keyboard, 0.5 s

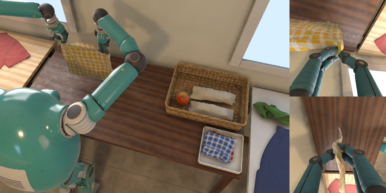R -196 963 997, -1 100 8, -27 8 -96, 0, tips 0 -6 147, 12 5 148, -12 4 147. L -445 950 1066, 2 96 26, -99 -2 15, 0, tips 0 7 146, 12 -5 147, -12 -2 147. Base. Camera 2050, 1 81 58, 100 -2 0

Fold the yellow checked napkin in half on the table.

R> d1 r4 w1 l1 L> f3
